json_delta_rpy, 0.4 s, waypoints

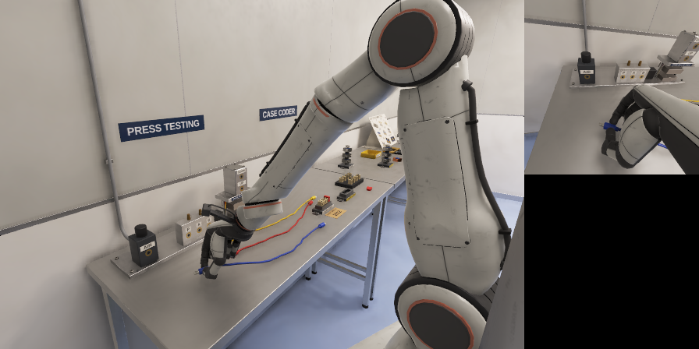R 542 228 42, -4 42 -91, 99 -11 -9, 0, tips 25 51 154, 26 80 155, 9 64 89, -14 61 79, -31 59 71. Base. Camera -102 382 529, 85 -44 -30, -46 -89 -1

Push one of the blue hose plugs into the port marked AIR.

{"arm": {"position": {"x": 24.9, "y": 25.8, "z": 8.6}, "rotation": {"roll": -2.2, "pitch": -0.6, "yaw": -17.2}, "thumb": {"thumb_x": 3.4, "thumb_y": 26.3, "thumb_z": -14.5}, "index": {"index_x": 5.5, "index_y": -24.4, "index_z": -15.5}, "middle": {"middle_x": 0.0, "middle_y": 0.0, "middle_z": 0.2}, "ring": {"ring_x": -0.2, "ring_y": -0.2, "ring_z": 0.4}, "little": {"little_x": 0.7, "little_y": -0.1, "little_z": 0.4}}}
